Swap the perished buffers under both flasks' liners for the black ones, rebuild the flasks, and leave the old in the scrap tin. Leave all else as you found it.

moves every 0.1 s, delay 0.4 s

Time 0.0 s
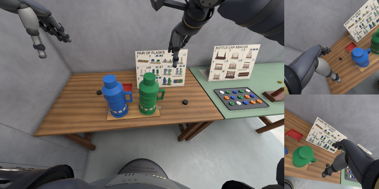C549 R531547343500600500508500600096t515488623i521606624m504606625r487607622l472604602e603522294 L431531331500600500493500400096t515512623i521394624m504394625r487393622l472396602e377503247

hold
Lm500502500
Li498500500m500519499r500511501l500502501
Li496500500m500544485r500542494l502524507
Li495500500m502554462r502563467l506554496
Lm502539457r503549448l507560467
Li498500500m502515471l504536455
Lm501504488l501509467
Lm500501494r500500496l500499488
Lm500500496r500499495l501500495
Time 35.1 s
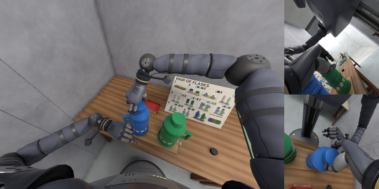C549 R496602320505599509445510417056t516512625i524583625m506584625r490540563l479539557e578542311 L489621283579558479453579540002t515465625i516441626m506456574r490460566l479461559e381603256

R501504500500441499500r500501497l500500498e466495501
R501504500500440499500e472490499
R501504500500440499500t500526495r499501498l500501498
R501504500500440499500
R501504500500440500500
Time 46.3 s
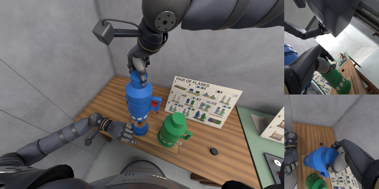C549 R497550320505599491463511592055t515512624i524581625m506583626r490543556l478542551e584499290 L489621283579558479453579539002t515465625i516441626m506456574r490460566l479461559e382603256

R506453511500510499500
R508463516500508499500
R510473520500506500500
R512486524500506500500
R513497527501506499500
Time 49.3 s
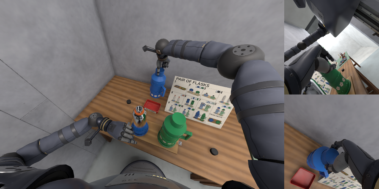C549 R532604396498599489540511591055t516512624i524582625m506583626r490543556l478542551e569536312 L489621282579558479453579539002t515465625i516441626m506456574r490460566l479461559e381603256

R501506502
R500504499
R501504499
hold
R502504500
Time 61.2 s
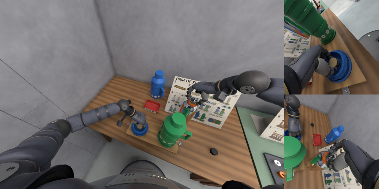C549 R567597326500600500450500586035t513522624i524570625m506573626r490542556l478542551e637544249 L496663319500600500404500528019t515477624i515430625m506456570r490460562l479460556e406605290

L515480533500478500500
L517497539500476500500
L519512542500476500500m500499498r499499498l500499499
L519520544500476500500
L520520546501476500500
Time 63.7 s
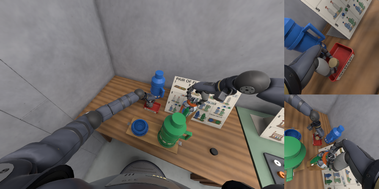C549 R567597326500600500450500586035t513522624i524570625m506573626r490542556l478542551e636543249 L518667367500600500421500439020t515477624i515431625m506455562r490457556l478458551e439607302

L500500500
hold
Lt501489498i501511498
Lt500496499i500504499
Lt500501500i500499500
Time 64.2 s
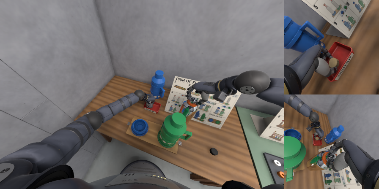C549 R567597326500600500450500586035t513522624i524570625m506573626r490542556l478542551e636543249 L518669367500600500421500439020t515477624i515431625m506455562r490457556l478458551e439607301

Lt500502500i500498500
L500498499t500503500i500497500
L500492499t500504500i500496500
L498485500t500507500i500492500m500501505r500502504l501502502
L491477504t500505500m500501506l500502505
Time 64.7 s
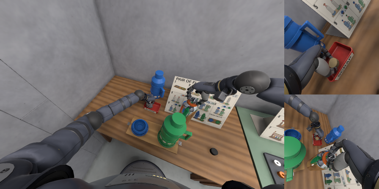C549 R567597326500600500450500586035t513522624i524570625m506573626r490542556l478542551e636543249 L518669367500600500421500439022t515479624i515429626m506455562r490457556l478458551e439607301

L482473508m500500507r500502507l500501504
L468476512500501500500m500500506r500500504l500501503
L455483515500502500500m500500505r500500503l500500502
L446492517499502500500r500500502
L442499515499502500500m500500502r500500502l501500502
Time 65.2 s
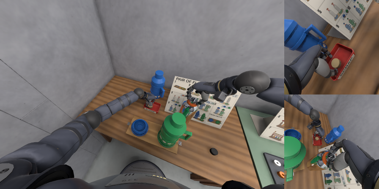C549 R567597326500600500450500586035t513522624i524570625m506573626r490542556l478542551e636543249 L516663368500600500421500439032t515486624i515421626m506456567r490459559l479460554e436606302

L440505512500502500500r500500502
L442509509500502500500l500500502e470494492
L453508507r500501501l500500501
L467505504500501500500
L483503501
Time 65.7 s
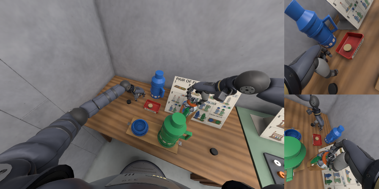C549 R567597326500600500450500586035t513522624i524570625m506573626r490542556l478542551e636543249 L492655376500600500419500441034t515486624i515420626m506456574r490459564l478461558e421601302

hold
hold
hold
L500505500
L499512500
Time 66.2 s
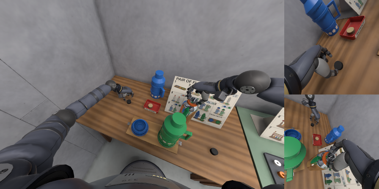C549 R567597326500600500450500586035t513522624i524570625m506573626r490542556l478542551e637543249 L471658379500600500417500444034t515487624i515420626m506456574r490460566l478461559e411599299

L499518500
L500519500
L501517500
L500513500500500500500
L500509500
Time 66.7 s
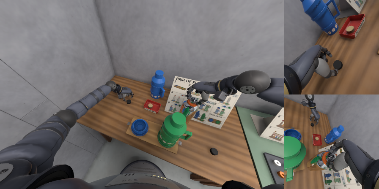C549 R567597326500600500450500586035t513522624i524570625m506573626r490542556l478542551e636543249 L470662379500600500418500443034t515486624i515420626m506456574r490460566l479461559e412600299

L499505500
hold
L500500499
hold
hold
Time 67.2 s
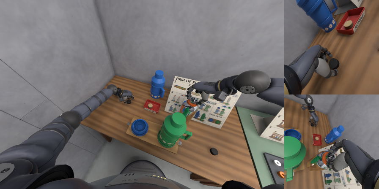C549 R567597326500600500450500586035t513522624i524570625m506573626r490542556l478542551e636543249 L470669379500600500418500443034t515486624i515420626m506456574r490460566l479461559e415602299

Lt500496500i500504500
Lt500488500i500512500
Lt500498500i500502500
Lt501493499i501507499m500500498r500500499l500500499
L500500500t501488498i501512497m500500497r500500497l501500497
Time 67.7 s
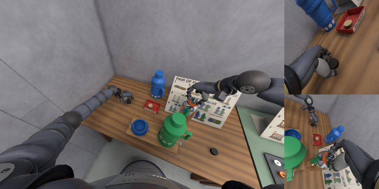C549 R567597326500600500450500586035t513522624i524570625m506573626r490542556l478542551e636543249 L470670379500600500418500443033t515486624i515420626m506456574r490460566l479461559e415603299

Lt501484497i501515497m500500497
Lm500500497r500500497l501499497
L500499500500499500500i502513497m500500497r500500497
L500493500500500500500m500500497r500500497l500500498
L500486498m500500497r500500497l500500498
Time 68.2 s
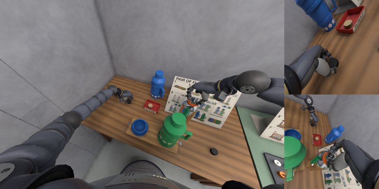C549 R567597326500600500450500586035t513522624i524570625m506573626r490542556l478542551e636543249 L470670379500600500418500443020t515478624i515429625m507456572r490460565l479461558e415603299

L502475492m500500497r500500497l500500498
L505467484
L509465473m500500497r500499498l500499498
L514468463
L517477456
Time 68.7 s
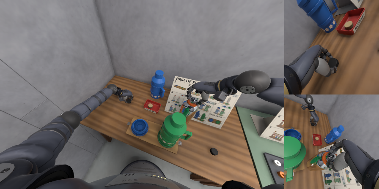C549 R567597326500600500450500586035t513522624i524570625m506573626r490542556l478542551e636543249 L470667379500600500418500443019t515477624i515430625m507456568r490460560l479460554e414602299

L519485452499499500500m500499499r499499499l500499499
L521495450e487504485
L522501450
L523503449r500498499
L523503449
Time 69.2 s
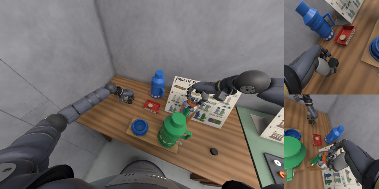C549 R567597326500600500450500586035t513522624i524570625m506573626r490542556l478542551e636543249 L477650360500600500418500443019t515477624i515430625m507456564r491459557l478459551e400600291

L523503452500500500500
L521503456
L516503466
L511503477
L506502488
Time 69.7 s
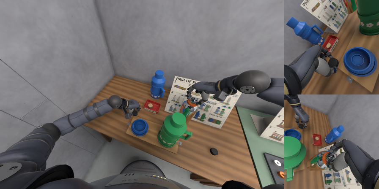C549 R567597326500600500450500586035t513522624i524570625m506573626r490542556l478542551e636543249 L488650336500600500418500442019t515477624i515430625m507455563r490457556l478458551e398605284

hold
hold
hold
L500506500
L499512499
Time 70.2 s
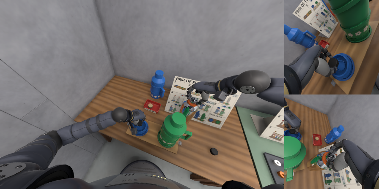C549 R567597326500600500450500586035t513522624i524570625m506573626r490542556l478542551e636543249 L496652320500600500418500442019t515477624i515430625m507455563r490457556l478458551e401611279

L499518499500499500500
L499521500
L500519499
L500515500
L500511500
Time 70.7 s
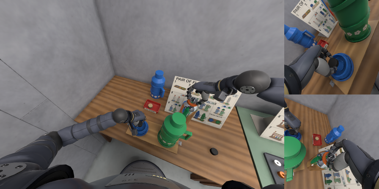C549 R567597326500600500450500586035t513522624i524570625m506573626r490542556l478542551e636543249 L496654319500600499418500443019t515477624i515430625m507455563r490457556l478458551e401611278

L500508499
L500506499
L500504500
hold
L499501500
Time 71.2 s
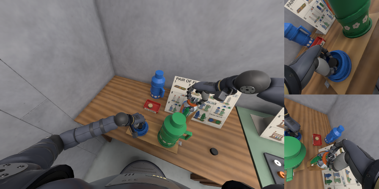C549 R567597326500600500450500586035t513522624i524570625m506573626r490542556l478542551e636543249 L496663319500600500419500442019t515477624i515430625m507455563r490457556l478458551e402613275

hold
hold
Lt501493499i501506499
Lt500501500i500501500
Lt500502500i500499500
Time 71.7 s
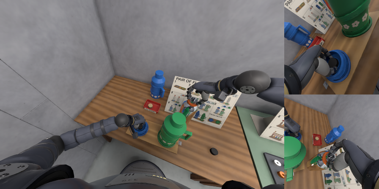C549 R567597326500600500450500586035t513522624i524570625m506573626r490542556l478542551e636543249 L496665320500600500419500442019t515477624i516430625m507455563r490457556l478458551e402614275

Lt500502500i500497500
Lt500502500i500497500
Lt500501500
hold
Li500498500
Lt500502500
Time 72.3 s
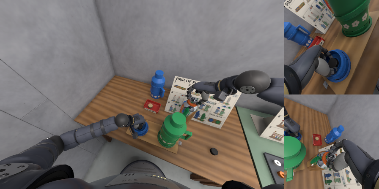C549 R567597326500600500450500586035t513522624i524570625m506573626r490542556l478542551e636543249 L496665320500600500419500442023t515480624i516429625m507455563r490457556l478458551e402614275

L500499500
R498497501500499500500 L500495500
R495494503 L500490500
R491490505500498500500 L499483500500501499500
R487487506500497500500 L497475501m500501503r500502502l500501502
R482484508500496500500 L492466504500503500500m500501507r500501504l500501503
R478481510500495500500 L486460507500507500500m500501507r500503505l501502506
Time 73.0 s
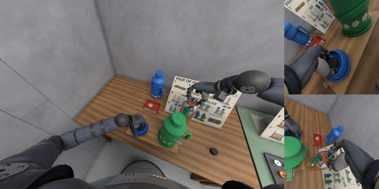C549 R567597326500600500449500586035t513522624i524570625m506573626r490542556l478542551e636543249 L496665319500600500419499442025t515481624i516426625m507455563r490457556l478458551e402614275

R473479510500494500500e488482525 L480455510500510500500i499499500m500500506r500501506l500501504
R468479510500493500500e485479527 L475450512500511500500m500500504r500500504l500500503
R464482508500493500500e482480529 L473447513499513500500r500499503l500500502
R461486504500493500500 L473446514499514500500m500500502r500500502
R460491500501492500500 L473445514500513500500r500500502
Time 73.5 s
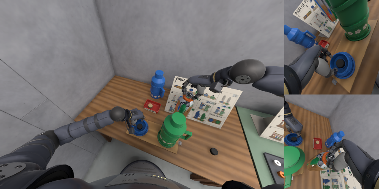C549 R557589331500600500443500582035t513522624i524570625m506573626r490542556l478542551e632536261 L491647322500600500415500448026t515481624i516425625m507457570r490460561l478460555e395604281

R461497497501492501500 L474445514500513500500l501500501
R460502494500493501500 L474446514499513500500r500500501
R460507490500493500500e477491525 L474446514499513500500
R460511488500492500500e476492524 L473446513500513500500l500501501
R460513486500492500500e477496524 L472446513500513500500
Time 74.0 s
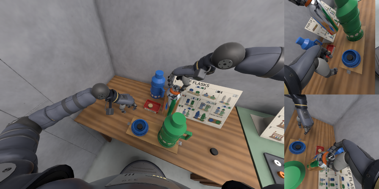C549 R537582333501600500432500573035t513522624i524570625m506573626r490542556l478542551e622528276 L477618329500600501405500470026t515482624i515425625m507457574r490459565l478460558e385585287

R462516484500493500500e475499524 L470449514499513500500
R464516484500493501500e475501523 L468455516499514501500
R468516486500493501500e475504521 L469466515500512501500
R472516488500494500500e477504519 L473479513500509500500
R477515489500496500500e479507516 L481489508500505500500
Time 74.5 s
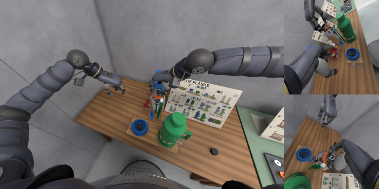C549 R517586329500600500423500564035t513522624i524570625m506573626r490542556l478542551e611525287 L464592336500600501400500491026t515482624i515424625m507457574r490459566l479461559e383575291

R481514491500497501500e484505512 L492496503500502501500
R487513493500497501500e488506509 L499499500
R492511495
R495510497500499500500
R498509499
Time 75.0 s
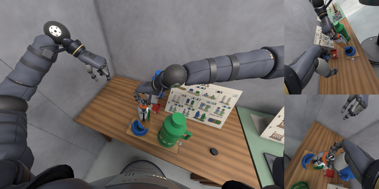C549 R501596321501600500416501555035t513522624i524570625m506573626r490542556l478542551e599527298 L450576342501600500401501510026t515482624i515424625m507457574r490459566l479461560e384568295

R500508500
R500507500
R500506499
R500506499
R501505499
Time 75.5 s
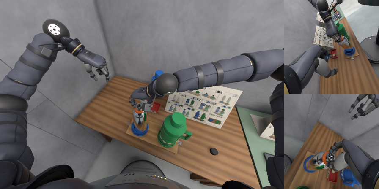C549 R496603319500600500415500552035t513522624i524570625m506573626r490542556l478542551e594530302 L449576343500600500401500511026t515482624i515424625m507457574r490459566l479461560e384567295

R501505500
R502506500
R502507499
hold
hold
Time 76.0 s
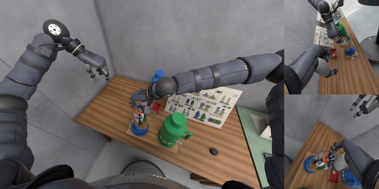C549 R496605320500600500415500552035t512522624i524571625m506574626r490542556l478542551e594533303 L449576343500600500401500511026t515482624i515424625m507457574r490459566l479461560e385567296

hold
R502503499
R502501499
R502497500
R502494500
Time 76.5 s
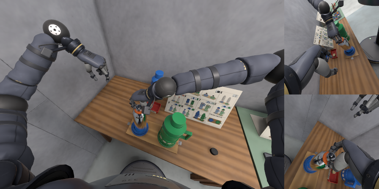C549 R496606320500600500415500552034t511523624i524571625m506575626r490542556l478542551e594533304 L449576343500600500401500511026t515482624i515424625m507457574r490459566l479461560e384567296

R501493500
R501494500
hold
R502499501
R502502501
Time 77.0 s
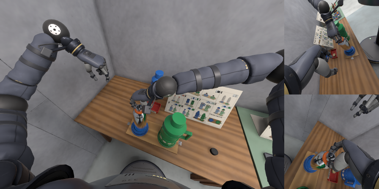C549 R496605319500600500415500552035t512523624i524571625m506574626r490542556l478542551e594532303 L449576343500600500401500511026t515482624i515424625m507457574r490459566l479461560e384567295

R501505500
R500506500
R500505500
R501506499
R501507499
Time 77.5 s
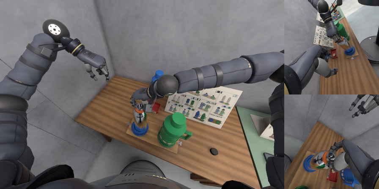C549 R497604320500600500415500552035t512523624i524571625m506574626r490542556l478542551e595532302 L449575343500600500401500511026t515482624i515424625m507457574r490459566l479461560e384567296

hold
hold
hold
R503504501
R503502501
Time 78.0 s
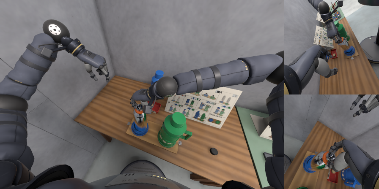C549 R496606320500600500415500552035t512523624i524571625m506574626r490542556l478542551e594533304 L449576343500600500401500511026t515482624i515424625m507457574r490459566l479461560e385567296

R502499501
R502495500
R502493499
R501494499
R501497499
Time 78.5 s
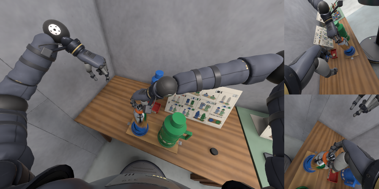C549 R497605320500600500415500552035t512523624i524571625m506574626r490542556l478542551e595533303 L449576343500600500401500511026t515482624i515424625m507457574r490459566l479461560e385567296

R502500499
R502502500
R501504500
R500505500
R500506499
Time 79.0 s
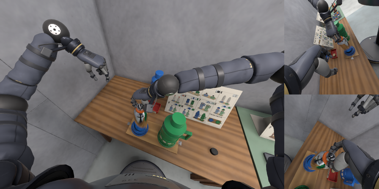C549 R498604320500600500415500552035t512523624i524571625m506574626r490542556l478542551e595532302 L449575343500600500401500511026t515482624i515424625m507457574r490459566l479461560e384567296

R501507499
R502507500
hold
hold
hold
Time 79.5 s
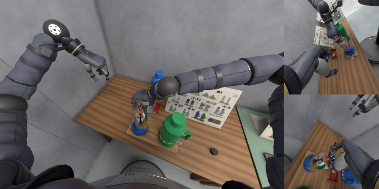C549 R498605320499600500415499552035t512523624i524571625m506574626r490542556l478542551e596533303 L449576343500600500401500511026t515482624i515424625m507457574r490459566l479461560e385567296

hold
R502505500
R502503500
R502499500
R502496499e501494498
R502494499e501492497
R502494499
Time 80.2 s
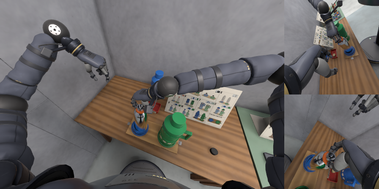C549 R498605320500600500415500552035t512523624i524571625m506574626r490542556l478542551e596533303 L449576343500600500401500511026t515482624i515424625m507457574r490459566l479461560e385567296

hold
R501500499
R501503499
R501504500
R501505500
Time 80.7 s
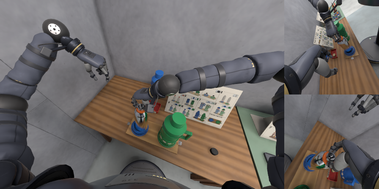C549 R498603320500600500415500552035t512523624i524571625m506574626r490542556l478542551e596531301 L449575343500600500401500511026t515482624i515424625m507457574r490459566l479461560e384567296

R501506499
R501507499
R501509500
hold
hold
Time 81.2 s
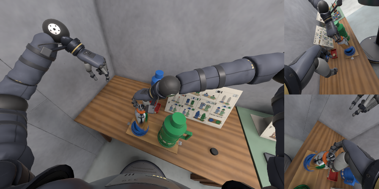C549 R499605320500600500415500552035t512523624i524571625m506574626r490542556l478542551e596532302 L449575343500600500401500511026t515482624i515424625m507457574r490459566l479461560e385567296

hold
R503506500
R503504500
R503500500
R502497500
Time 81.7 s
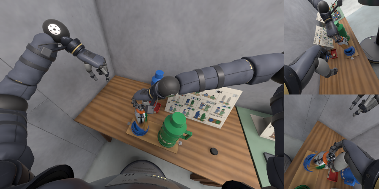C549 R498605320500600500415500552035t511523624i524571625m506575626r490542556l478542551e596532302 L449575343500600500401500511026t515482624i515424625m507457574r490459566l479461560e385567296

R502495500
R501495499
R501497499
R502499499
R502502499
R501504499
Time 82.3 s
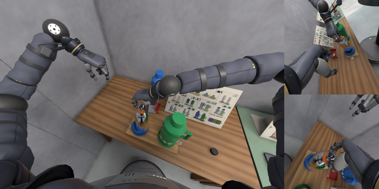C549 R499604319500600500415500552035t512523624i524571625m506574626r490542556l478542551e597531301 L449575343500600500401500511026t515482624i515424625m507457574r490459566l479461560e384567296

R500506499
R500507499
R501508500
R502509501
R502509501
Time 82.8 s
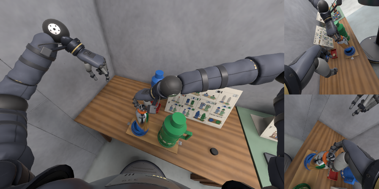C549 R500605319500600500415500552035t512523624i524571625m506574626r490542556l478542551e597532301 L449575343500600500401500511026t515482624i515424625m507457574r490459566l479461560e384567296

hold
hold
hold
R502507501
R502505501
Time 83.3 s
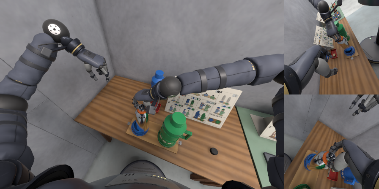C549 R499605319500600500415500552035t512523624i524571625m506574626r490542556l478542551e597532302 L449575343500600500401500511026t515482624i515424625m507457574r490459566l479461560e385567296

R502501501
R502497501
R500495501
R497494501
R494495501
R493497502
R492499503
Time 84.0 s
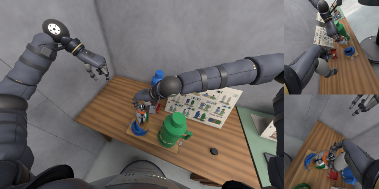C549 R500604319500600500415501552035t512523624i524571625m506574626r490542556l478542551e597532301 L449575343500600500401500511026t515482624i515424625m507457574r490459566l479461560e385567296

R493499503
R494499501
R496499501
hold
hold
